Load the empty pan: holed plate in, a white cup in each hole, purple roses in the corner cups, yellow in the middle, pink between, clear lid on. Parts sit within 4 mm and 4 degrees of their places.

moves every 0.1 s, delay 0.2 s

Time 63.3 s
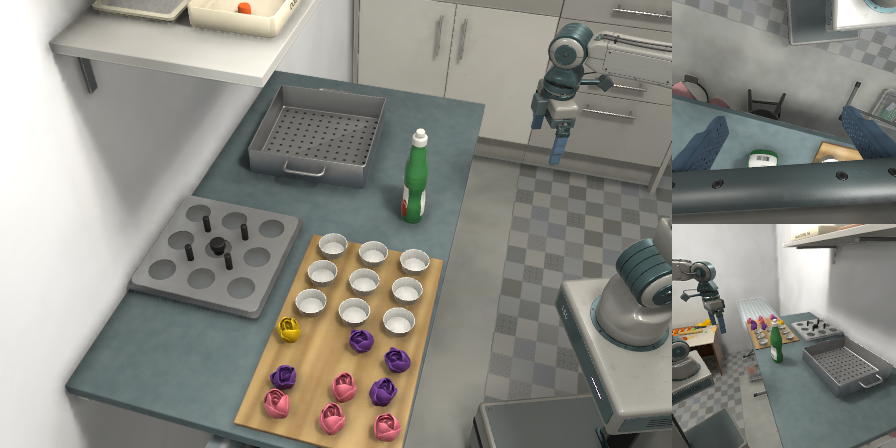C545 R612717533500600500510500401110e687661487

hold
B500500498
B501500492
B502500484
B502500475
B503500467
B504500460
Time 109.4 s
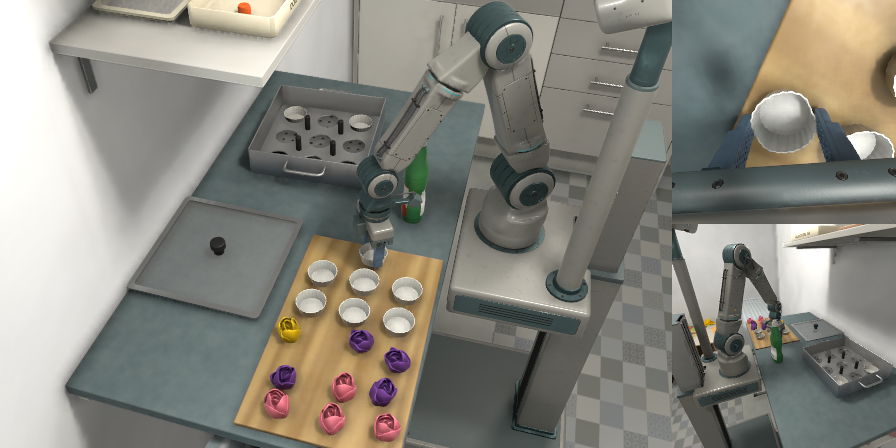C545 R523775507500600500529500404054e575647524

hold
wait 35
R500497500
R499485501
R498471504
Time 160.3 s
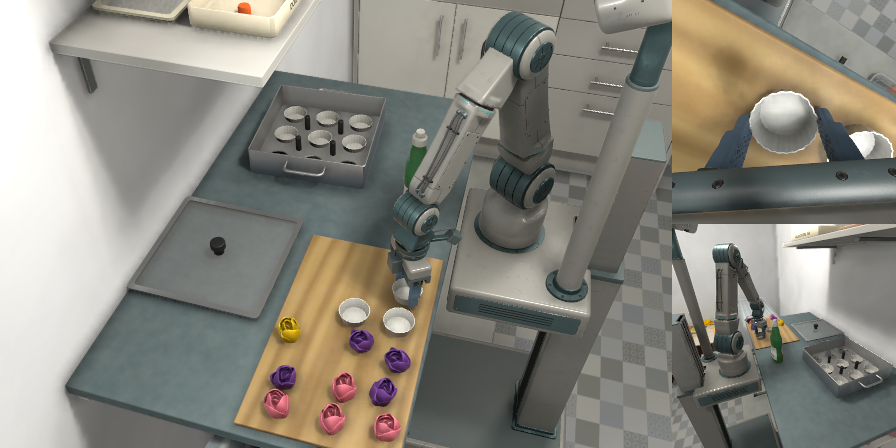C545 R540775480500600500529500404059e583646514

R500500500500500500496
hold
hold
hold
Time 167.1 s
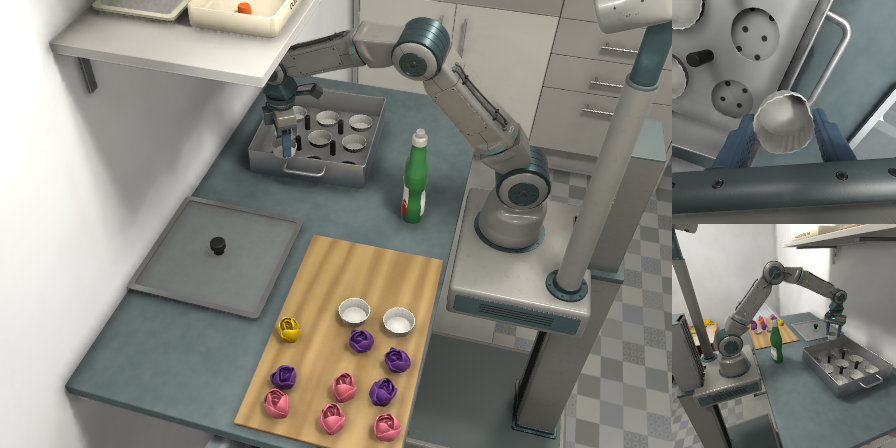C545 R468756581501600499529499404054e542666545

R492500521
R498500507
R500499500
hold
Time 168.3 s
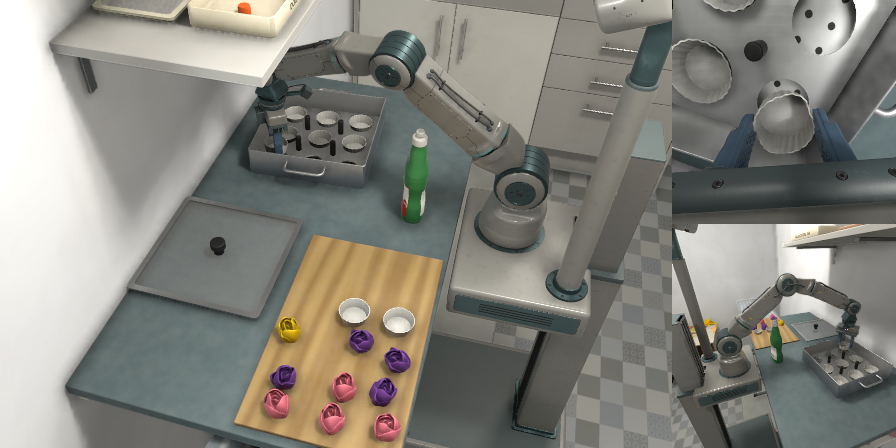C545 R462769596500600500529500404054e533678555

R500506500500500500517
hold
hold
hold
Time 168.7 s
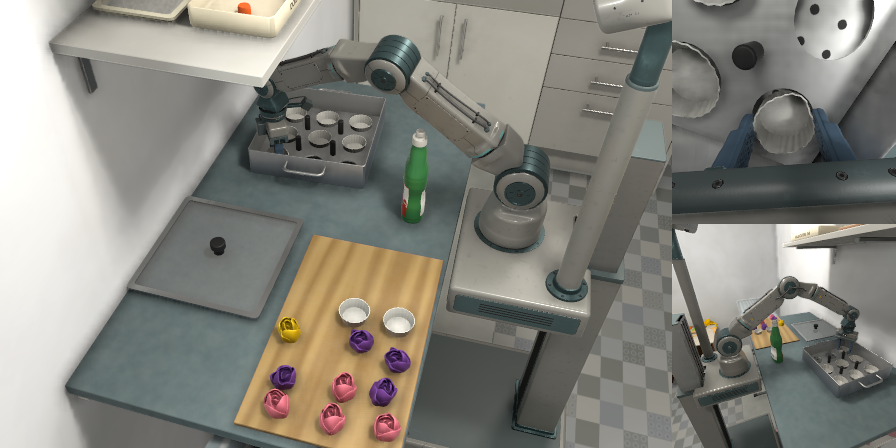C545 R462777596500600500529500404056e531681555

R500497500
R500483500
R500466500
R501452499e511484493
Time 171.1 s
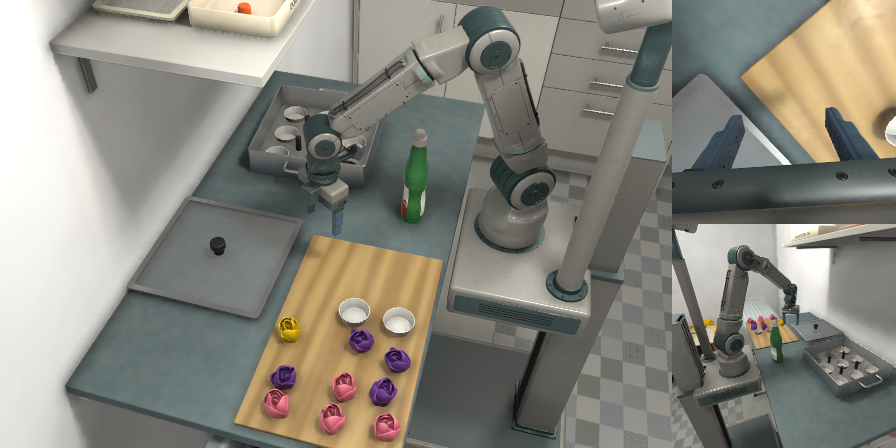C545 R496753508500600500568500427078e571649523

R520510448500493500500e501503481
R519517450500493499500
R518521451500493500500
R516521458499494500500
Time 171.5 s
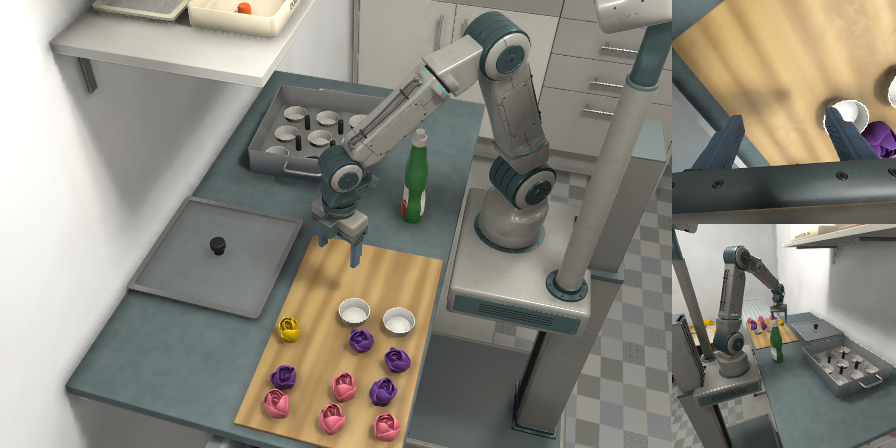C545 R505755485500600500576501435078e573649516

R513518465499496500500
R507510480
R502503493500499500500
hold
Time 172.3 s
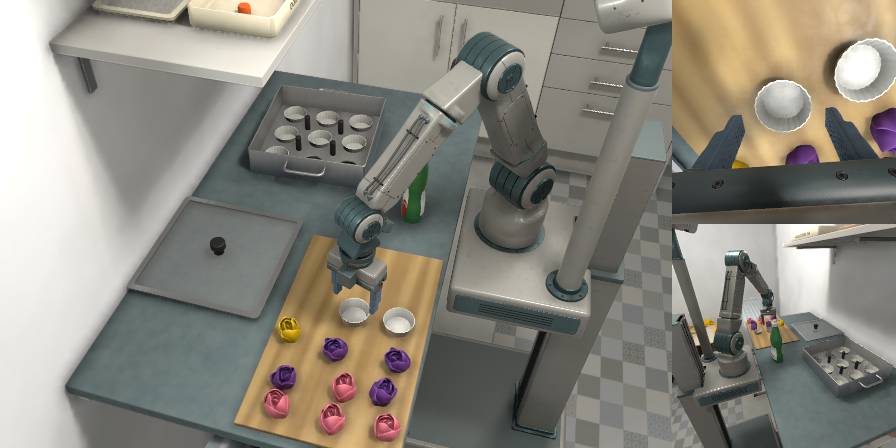C545 R513765465500600500582500442078e569652507

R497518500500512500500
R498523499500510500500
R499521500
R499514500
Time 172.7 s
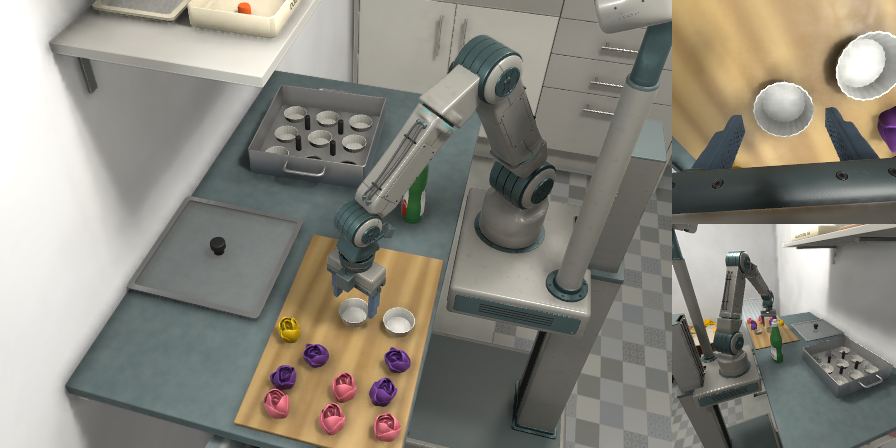C545 R512768465500600500576500435078e568653505

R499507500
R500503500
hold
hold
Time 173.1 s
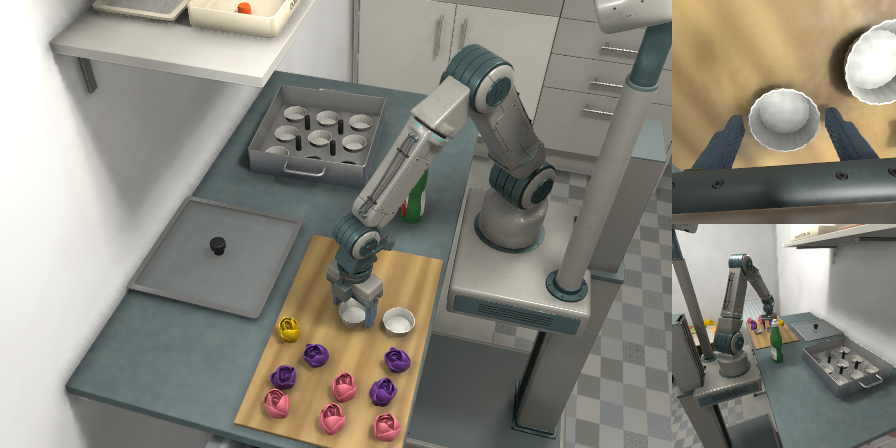C545 R512775465500600500574500432078e564656503

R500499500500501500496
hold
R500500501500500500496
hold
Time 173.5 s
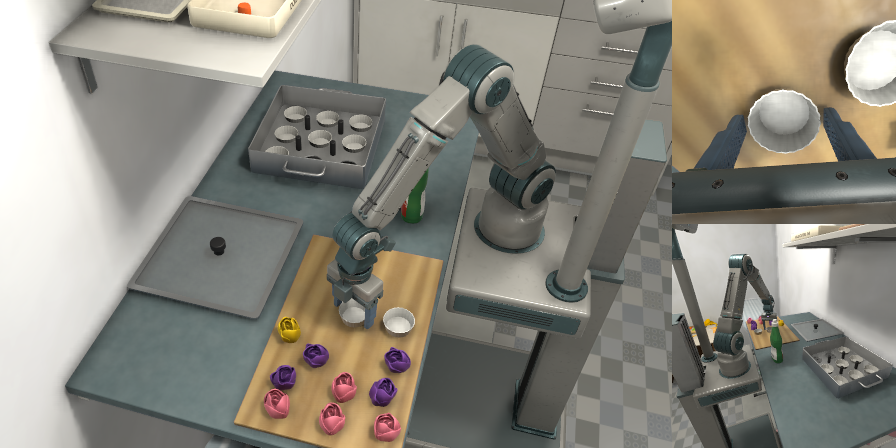C545 R512775465500600500573500432074e564656503

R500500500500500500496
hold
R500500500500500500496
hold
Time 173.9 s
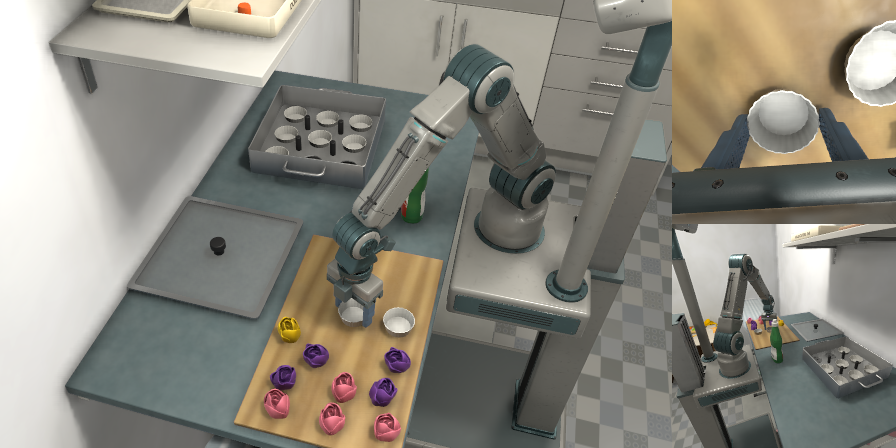C545 R512775465500600500573500432066e564656503

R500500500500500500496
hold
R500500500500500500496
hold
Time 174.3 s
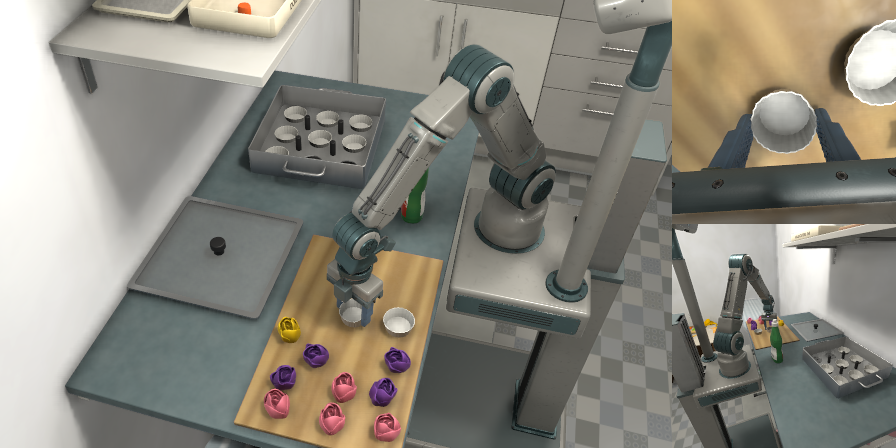C545 R512775465500600500573500432058e564656503

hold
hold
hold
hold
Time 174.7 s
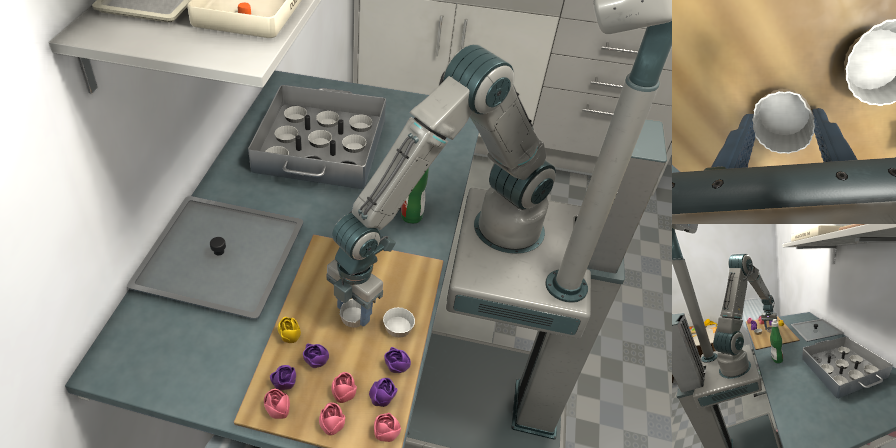C545 R512775465500600500573500432054e564656503

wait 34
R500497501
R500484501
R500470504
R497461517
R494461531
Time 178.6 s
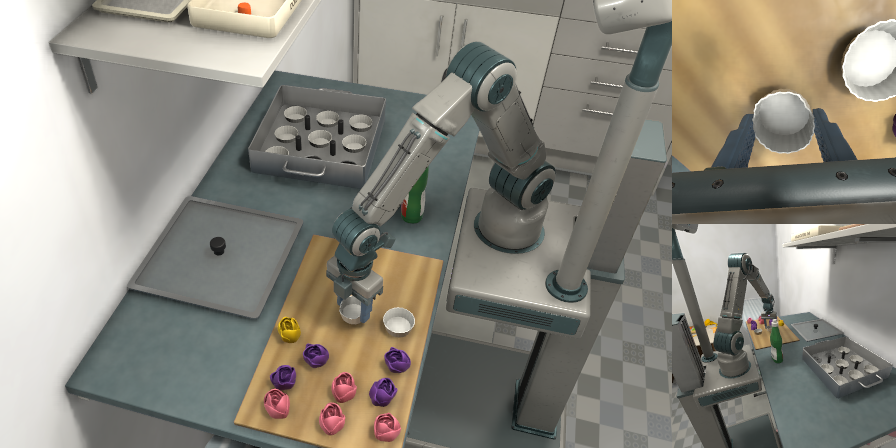C545 R512771465500600500573500432054e566655504

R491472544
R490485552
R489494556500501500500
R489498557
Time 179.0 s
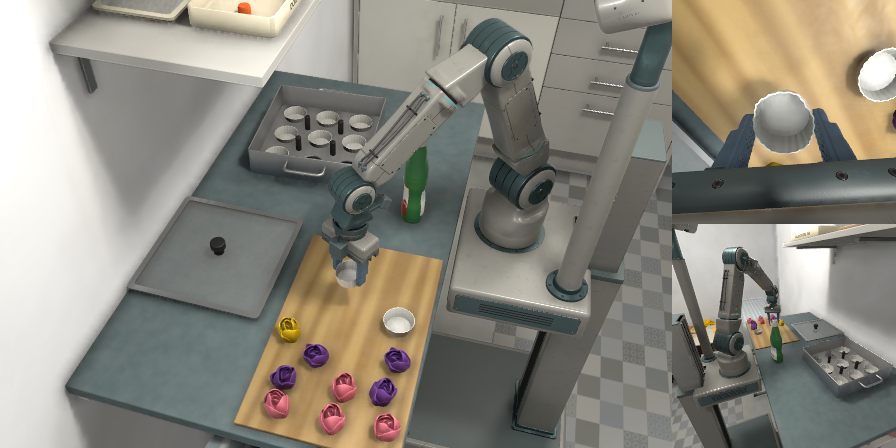C545 R509757480500600500573500432054e573649513

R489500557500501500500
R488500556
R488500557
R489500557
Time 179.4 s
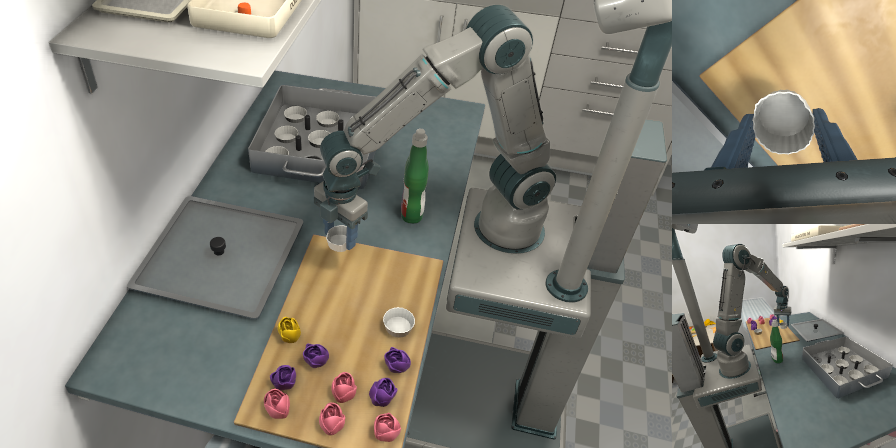C545 R504756504500600499572500431054e575647522

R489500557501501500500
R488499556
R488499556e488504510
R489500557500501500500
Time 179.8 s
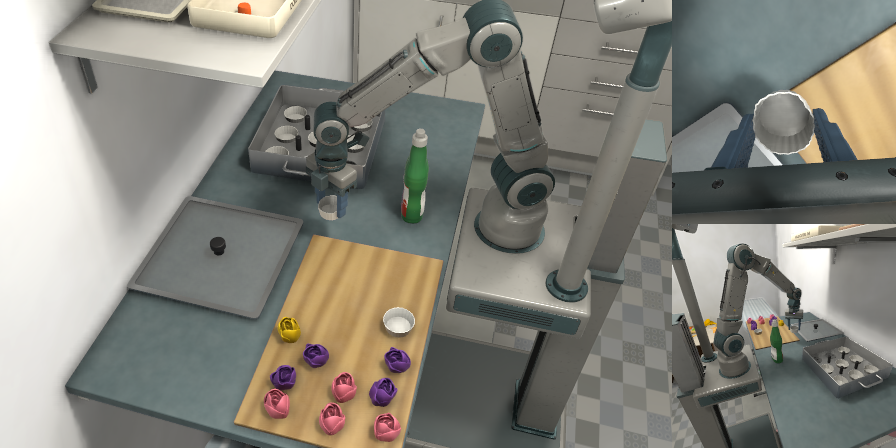C545 R498756528500600500572500431054e572648528

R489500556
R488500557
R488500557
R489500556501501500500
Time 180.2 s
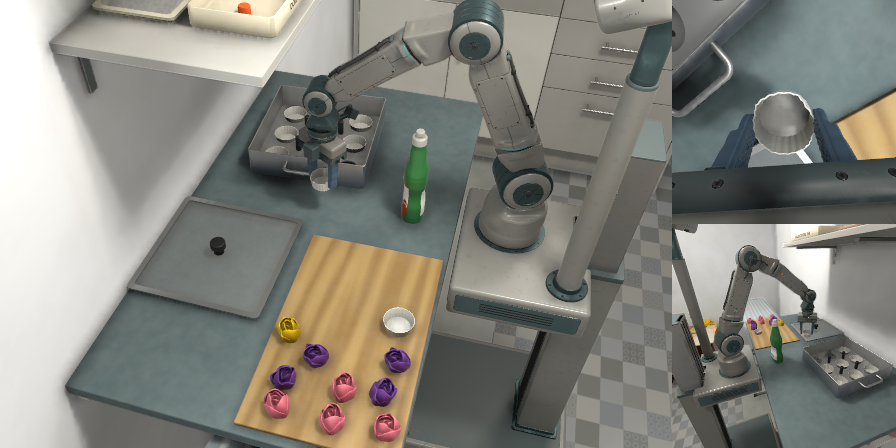C545 R493756552500600499571500430054e567650533

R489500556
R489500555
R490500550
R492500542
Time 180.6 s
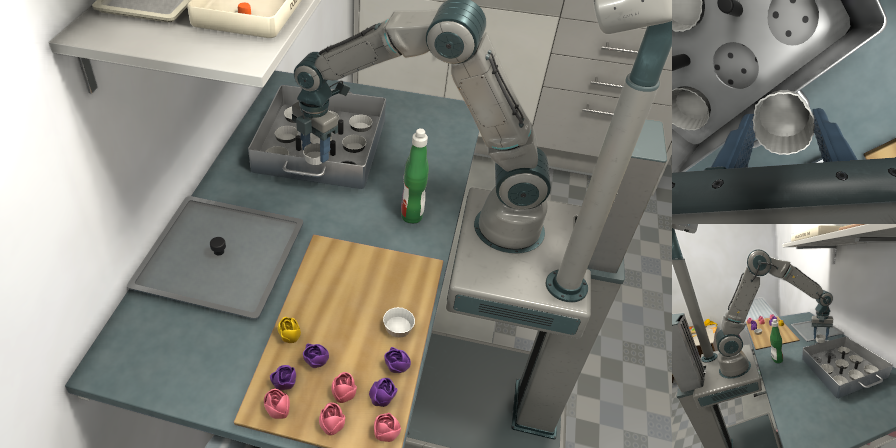C545 R488756576500600500571500429054e559654541

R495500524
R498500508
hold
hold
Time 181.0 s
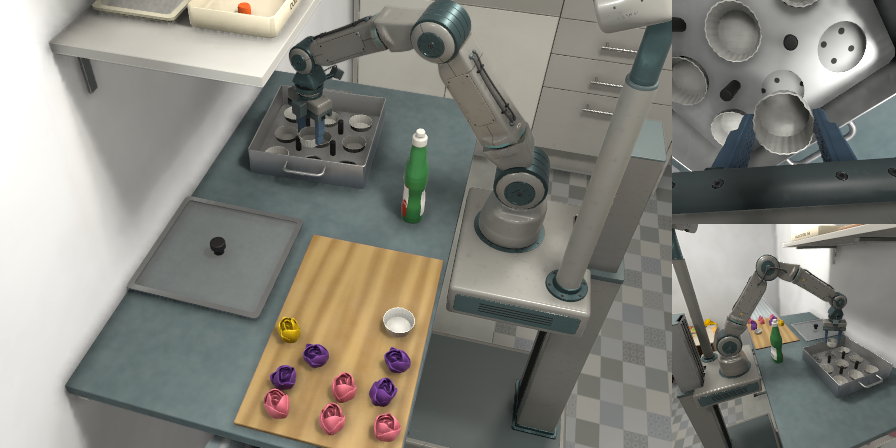C545 R485756591500600499571500429054e553659549

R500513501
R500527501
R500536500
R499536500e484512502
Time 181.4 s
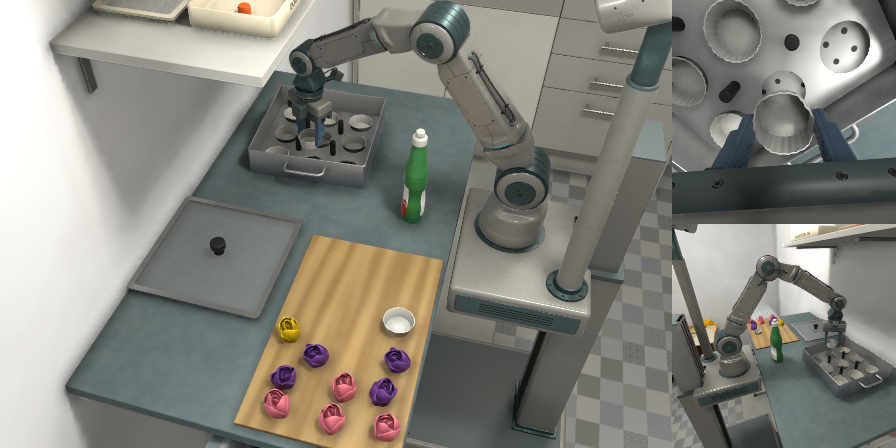C545 R485760591500600500571500429054e553659549

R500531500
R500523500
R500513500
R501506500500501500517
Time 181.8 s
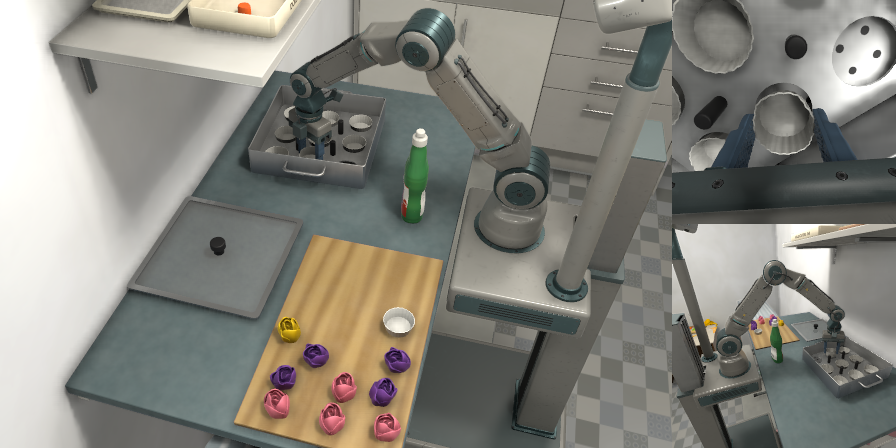C545 R485774590500600500571500429054e546664551

hold
R500500500500500500500
hold
R500497500
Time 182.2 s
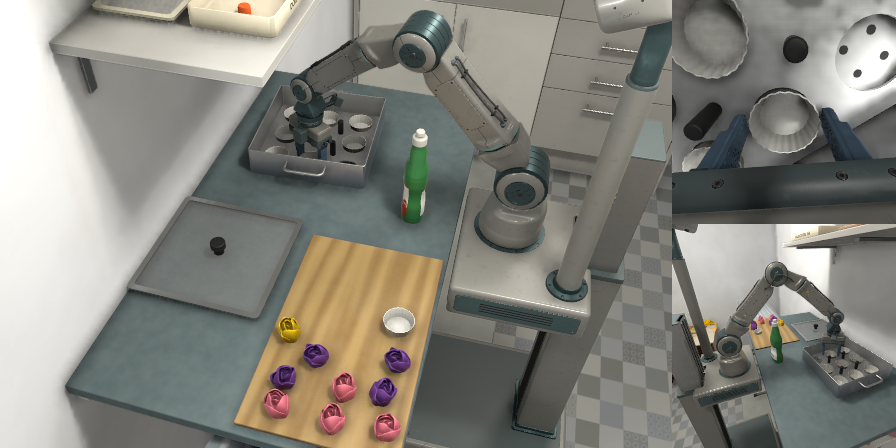C545 R485776590500600500570500429071e545665552

R500484500
R501468499
R503456494
R504454486
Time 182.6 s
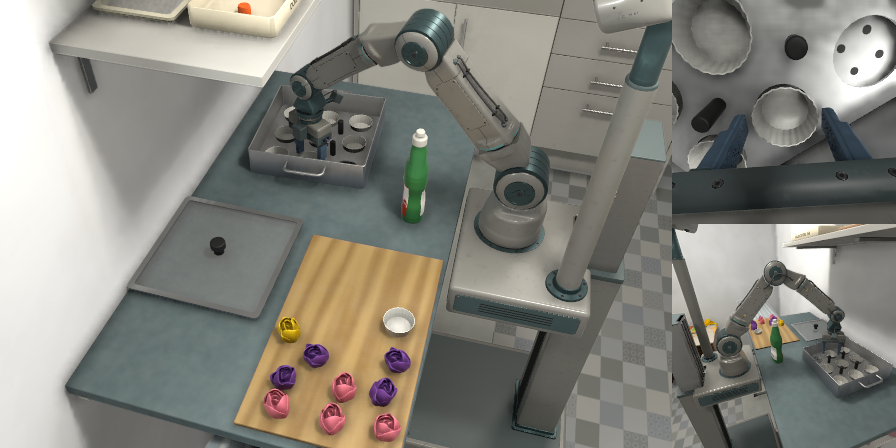C545 R485772591500600500570500429071e546664551

R509469470
R514487456500500500507
R516497448
R516499447
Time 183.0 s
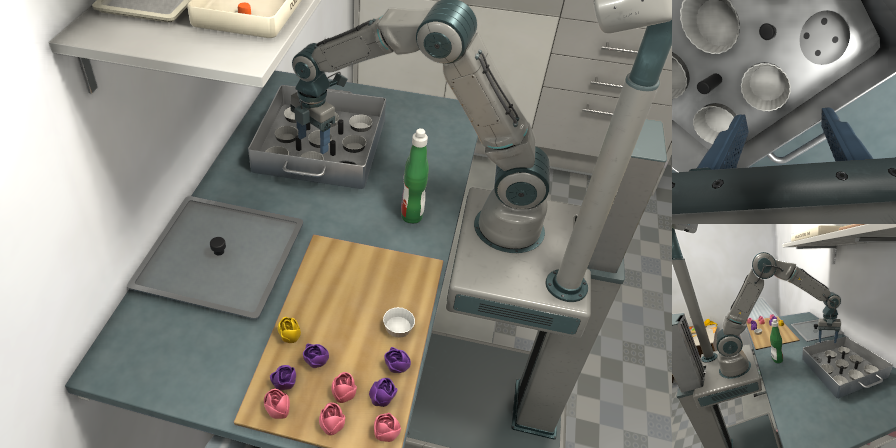C545 R488757582499600500570500429071e555656546

R517500447
R517501448
R518500447
R518500448
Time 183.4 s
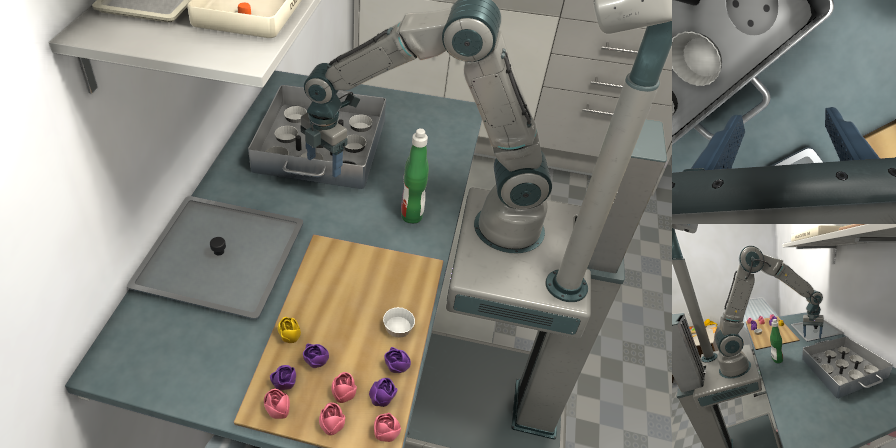C545 R495756559499600500570501429078e565650537

R518500448
R518500448
R519500448499500499500
R519500448
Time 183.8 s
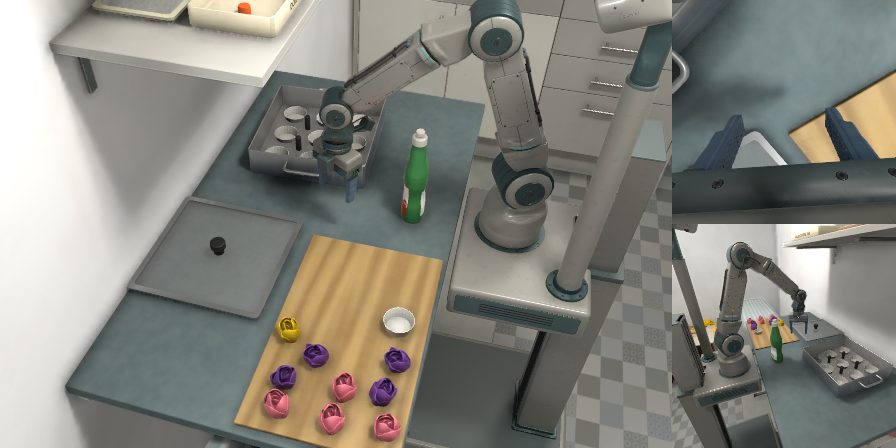C545 R503756537499600501570501429078e574647531

R519500449
R519500448
R520501448
R520501449
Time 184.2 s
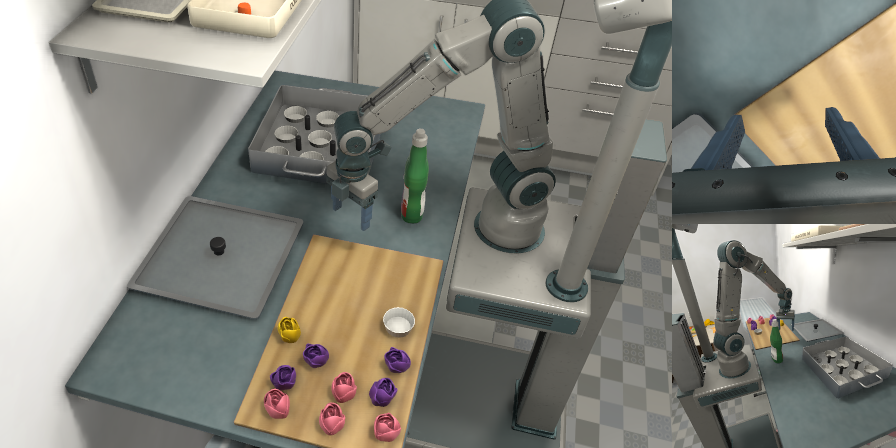C545 R512756515500600500570500429078e581645527

R521502449
R521503449
R521506449
R521508450
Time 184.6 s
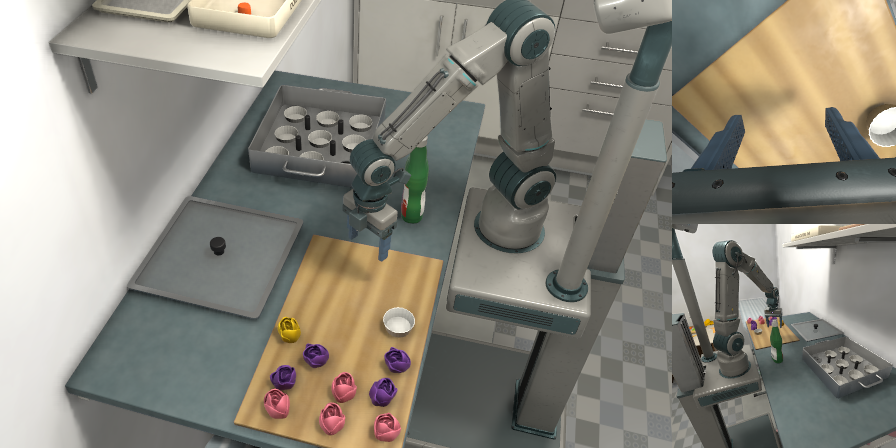C545 R521757493500600500570500429078e584644523

R521511450
R521513452e495506478
R519513457e495506478
R516511464
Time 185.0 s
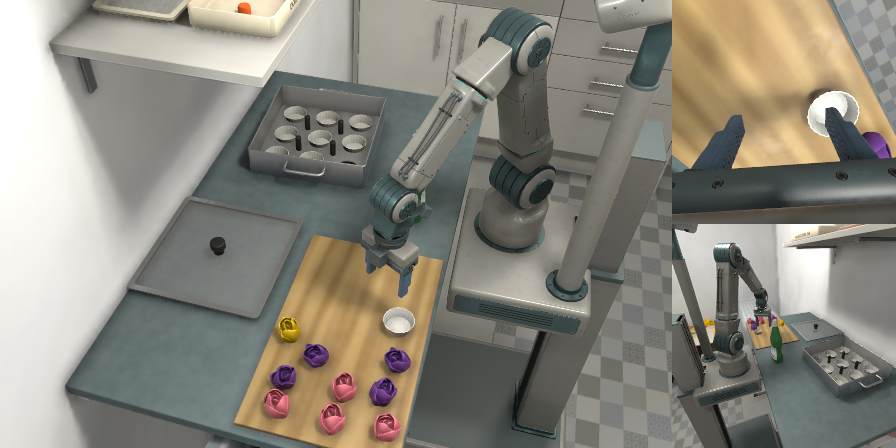C545 R530761471500600500570500429078e582646517

R509506480
hold
hold
hold
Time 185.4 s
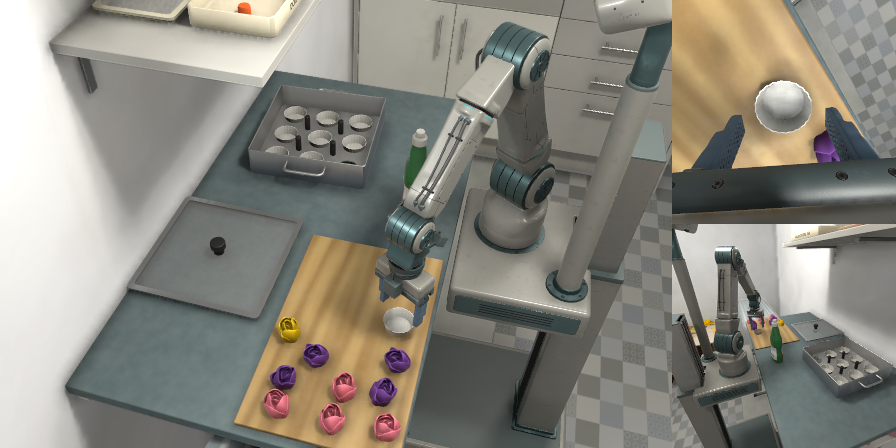C545 R535765459500600501570500429078e580648509

R498511500
R498521499
R498523499
R499519500
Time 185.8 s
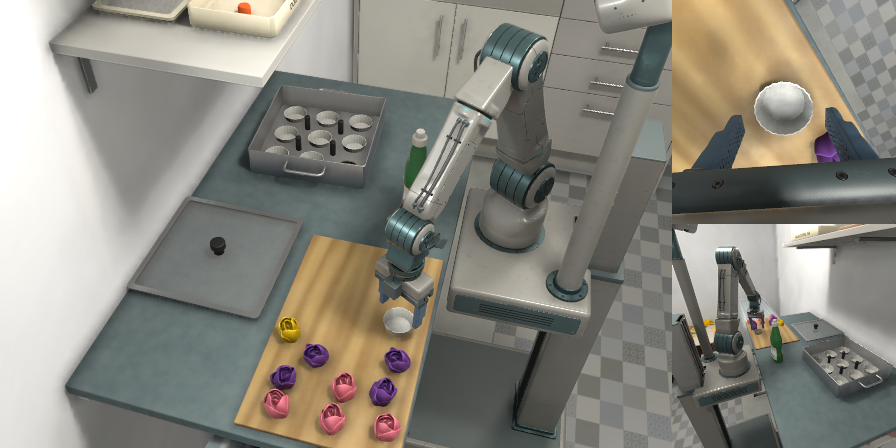C545 R535768459500600500570500429078e579648508

R500512501
R500507501
hold
hold
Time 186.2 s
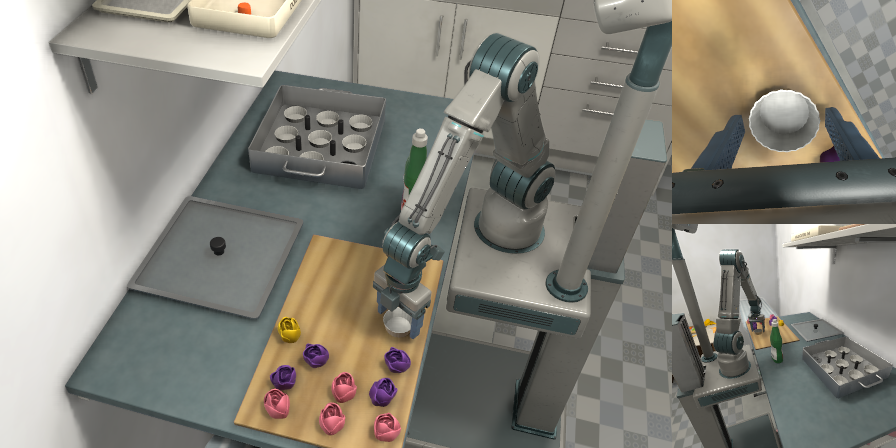C545 R535775459500600500570500429078e575651504

R500499500499500501496
hold
R500500500500500500496
hold
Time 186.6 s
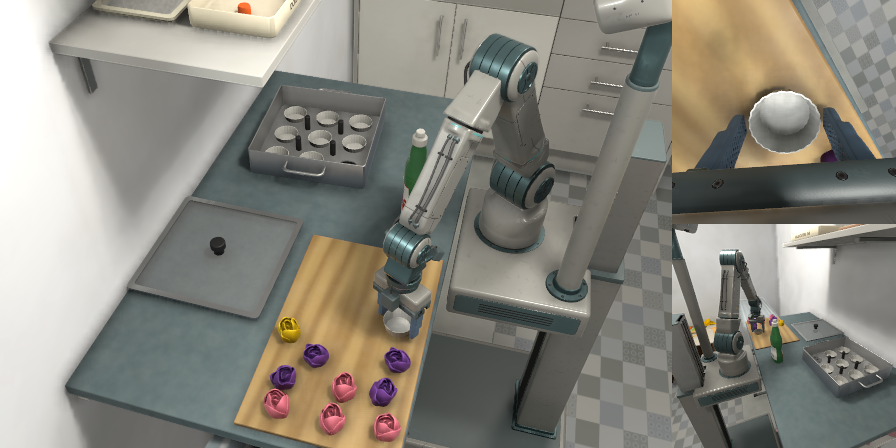C545 R535775459500600499570500429074e575651504

R500500500500500500496
hold
R500500500500500500496
hold
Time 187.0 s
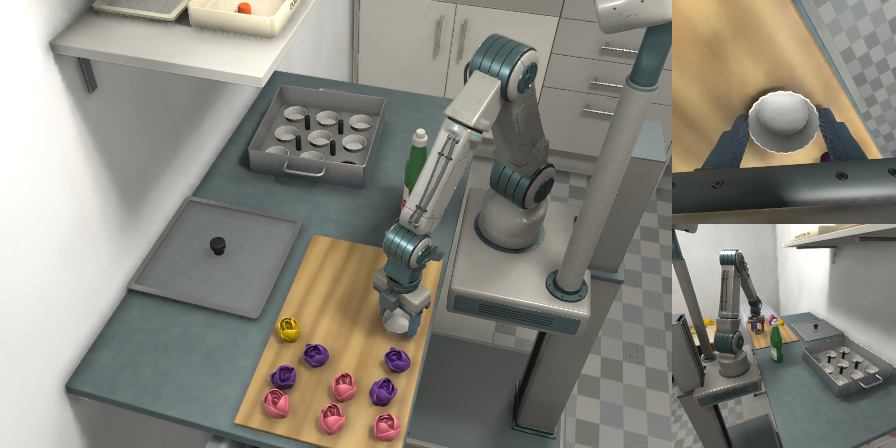C545 R535775459500600500570500429066e575651504

R500500500500500500496
hold
R500499500500500500496
hold
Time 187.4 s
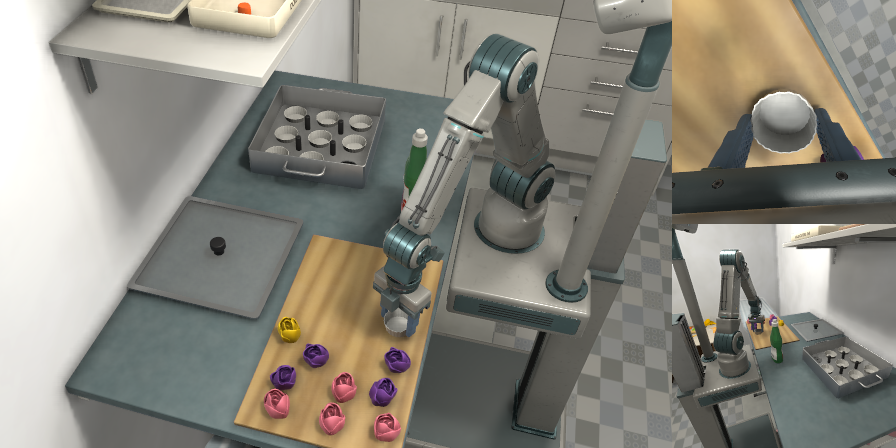C545 R535775459500600500570500429058e575651504

R500498500
R500486501
R499472504
R494463514
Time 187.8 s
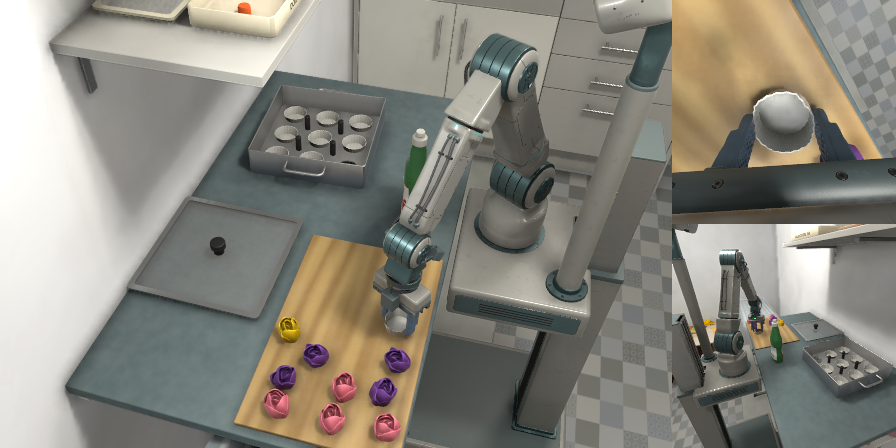C545 R535774459500600500570500429054e575651504

R489463526
R483472537
R480483544
R478492548
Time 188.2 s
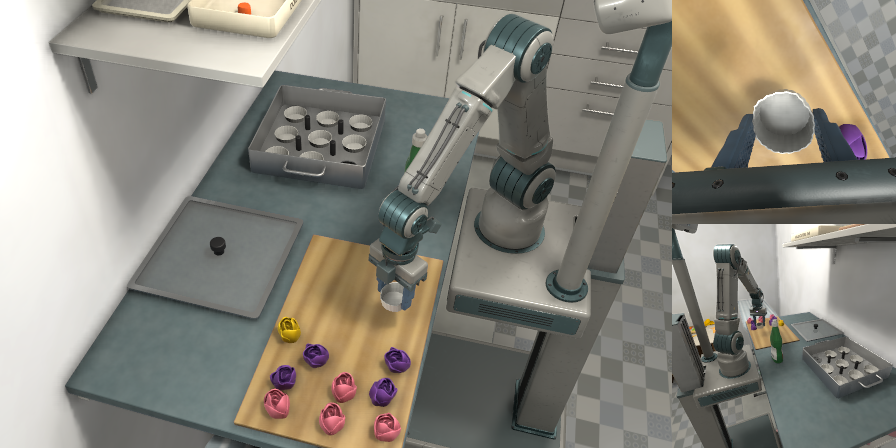C545 R531759466500600499570500429054e582647513

R478497550
R478499550
R479500550
R481500551
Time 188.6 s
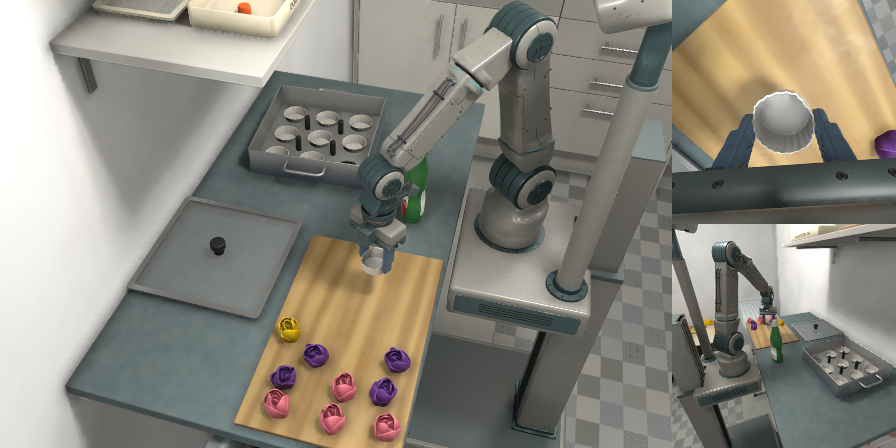C545 R522756487500600499570500429054e584645521

R483500552
R485500552501500500500
R486500553
R488500553
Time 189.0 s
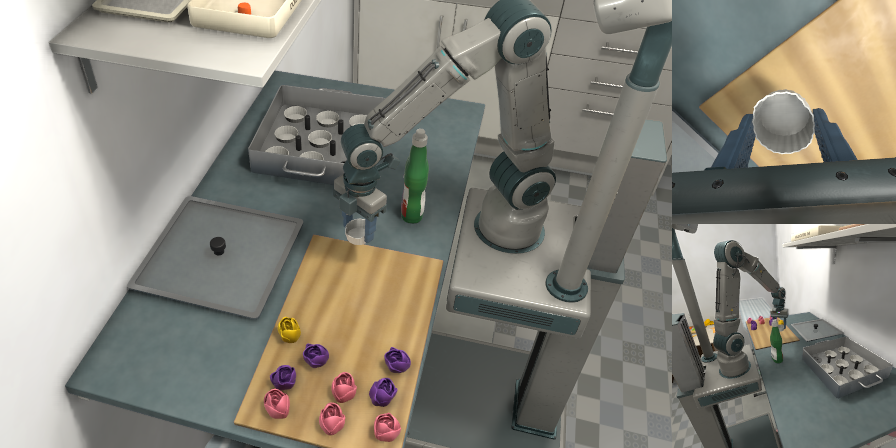C545 R514756509500600499570499429054e583645525

R490500553
R492500554
R494500554
R496500554
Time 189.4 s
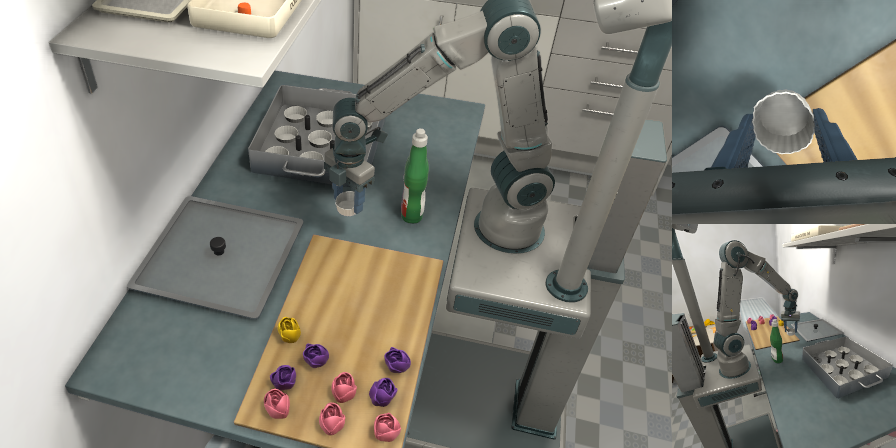C545 R508756531500600499570500429054e580645529

R497500554
R499500554
R500500554
R502499555e488505511
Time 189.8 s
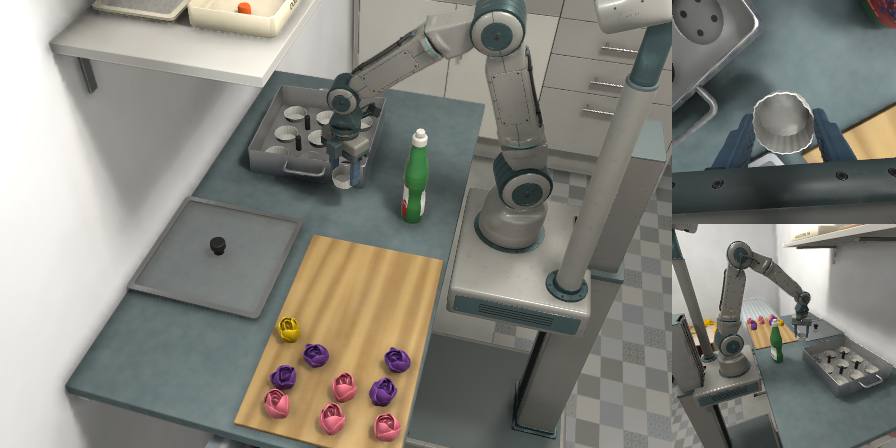C545 R507756554500600499570500429054e577646534

R503499554
R503500547
R503500539
R502500522
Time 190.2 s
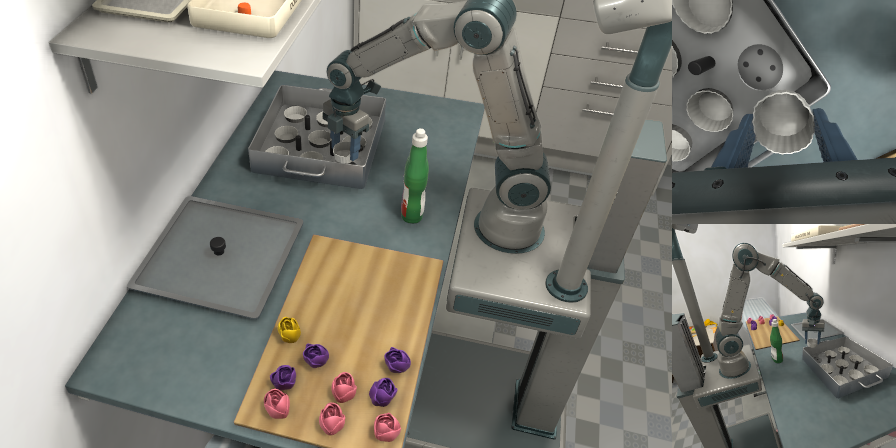C545 R507756577500600499570500429054e572648540

R501500507
hold
R500500500
R500502501
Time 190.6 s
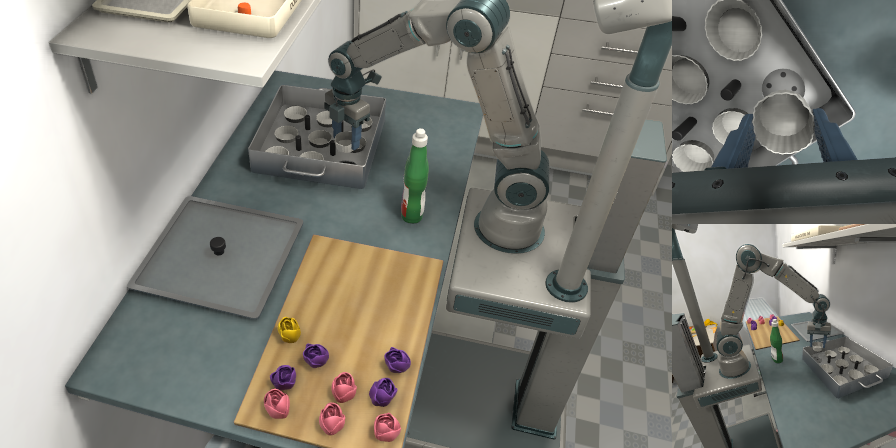C545 R508756585500600499570500429054e569649543

R500513500
R500526500
R500535501
R500536501
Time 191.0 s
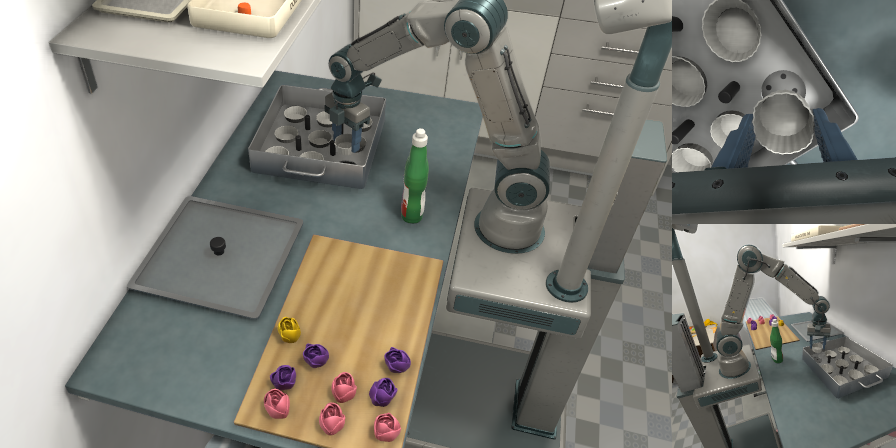C545 R508760585500600499570500429054e568650544

R500530500
R500523500
R500514500
R500506500500500500517
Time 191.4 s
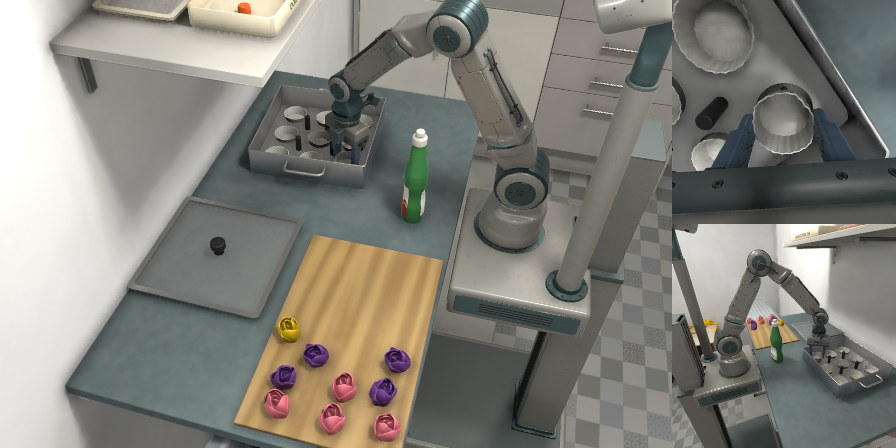C545 R508773586500600499570500429054e560654547

hold
hold
R500500500
R500498500
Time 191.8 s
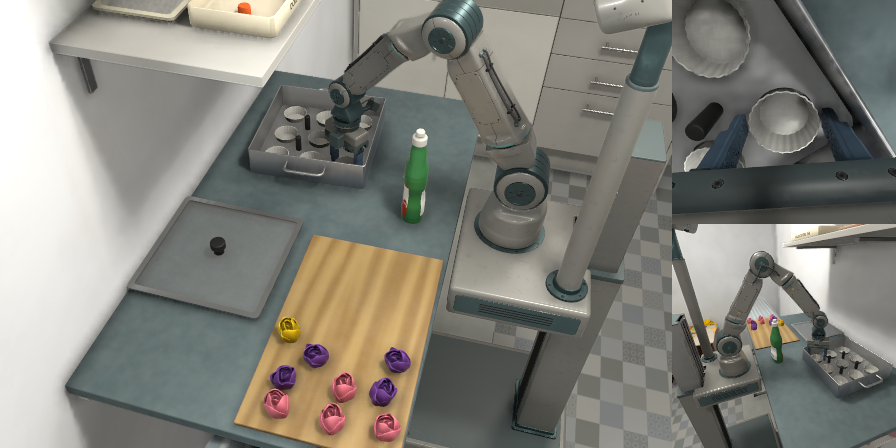C545 R508776586500600499570500429071e558655548

R500484500
R500468499
R500457494
R500456487
R499469471
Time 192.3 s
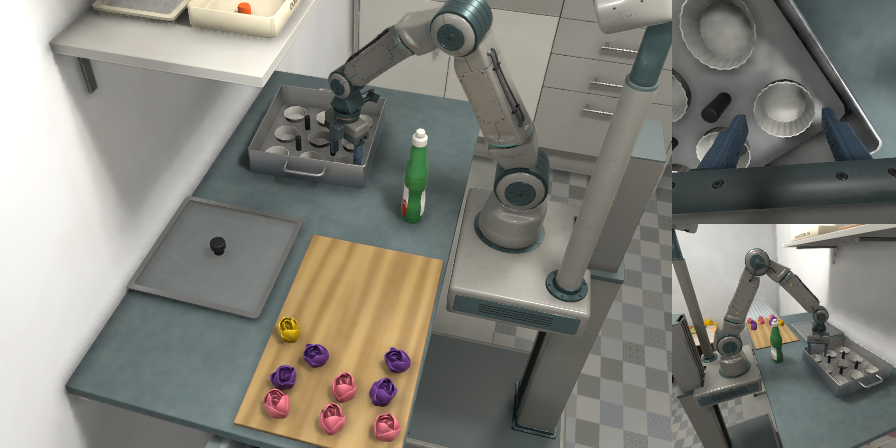C545 R508767585500600499570500429071e562653546

R499486455500500500496
R498497446
R498500445500500500496
R499500446
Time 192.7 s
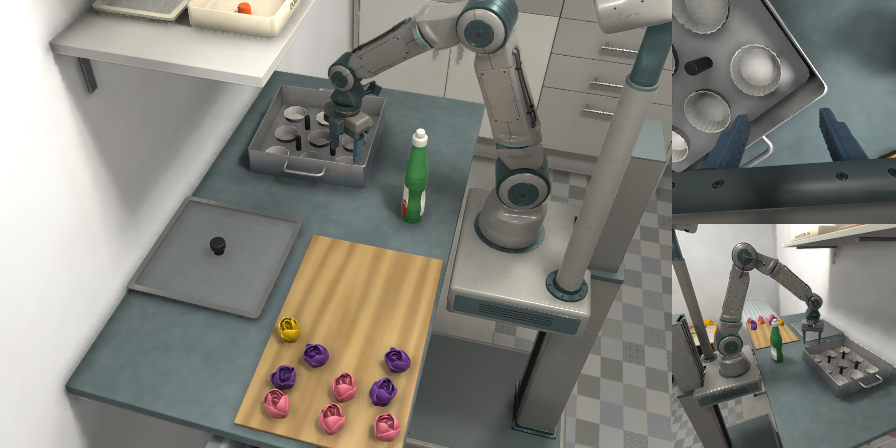C545 R507756571499600500570500429067e573648540

R499500446500500500496
R500500446
R500500446
R501500446
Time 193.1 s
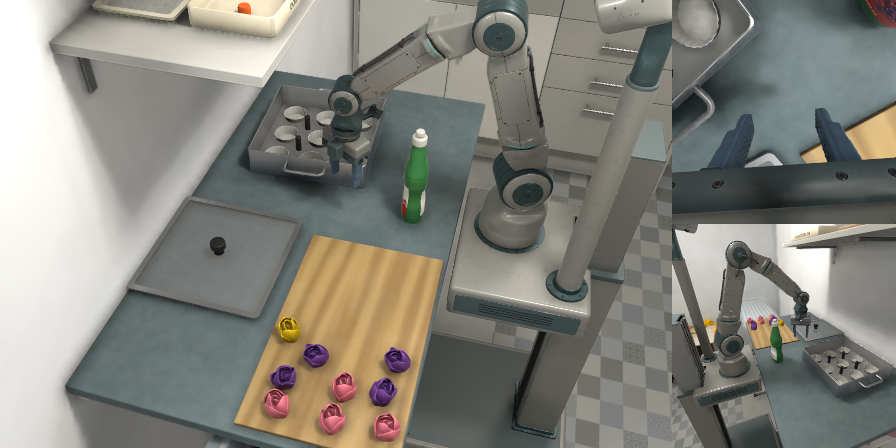C545 R507756548499600500570501429059e577646534

R501500446
R502500446
R502500446
R503500446e497501484
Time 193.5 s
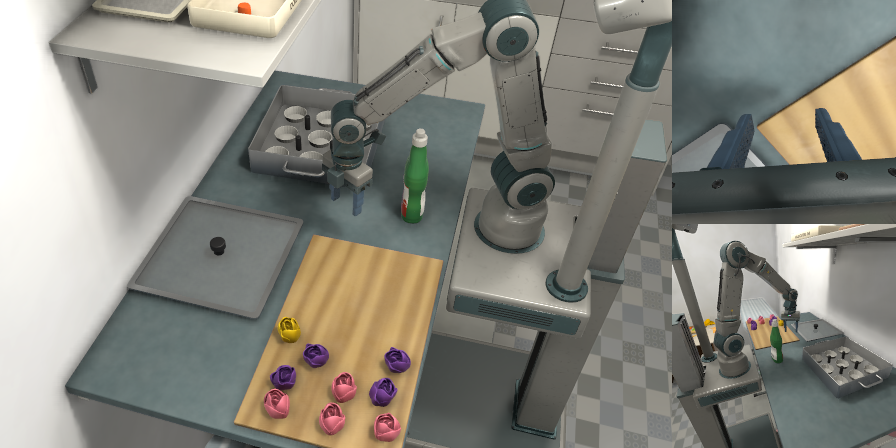C545 R508756524499600501570501429059e580645529

R503500446e496502483
R504500446499500500500
R504501447
R505502447
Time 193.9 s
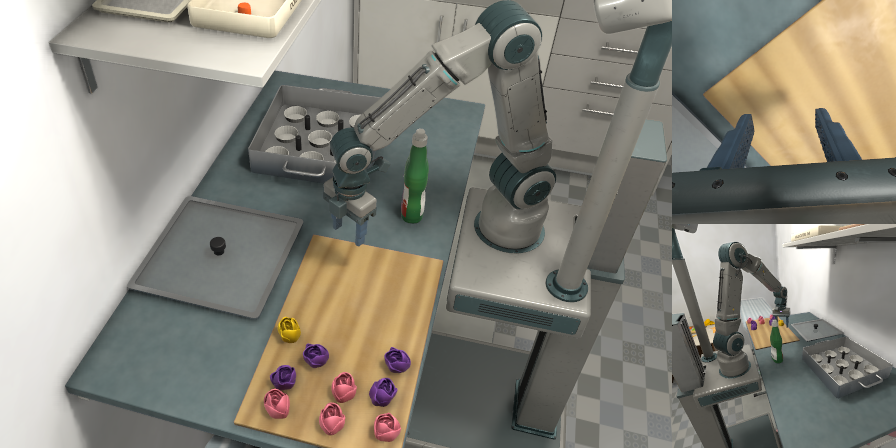C545 R509756501500600501570501429059e579646523

R505503446
R506506446
R506508447
R507511448
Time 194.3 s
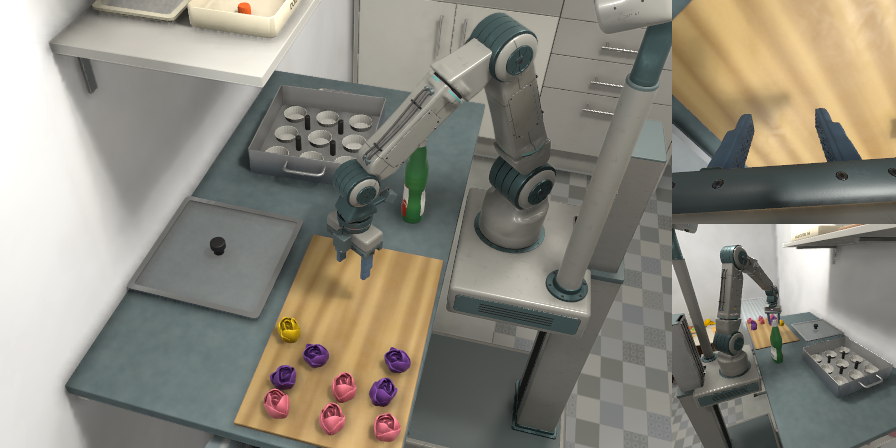C545 R512757478500600500570501429059e576648516

R507513450
R506513455
R505511463
R503506479
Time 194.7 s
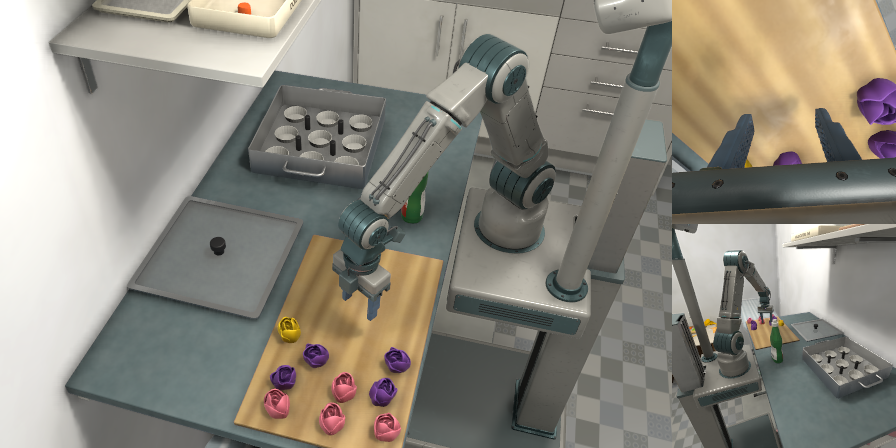C545 R515762457500600500570500429059e570652505

R501502493
R500499500
hold
R498500499
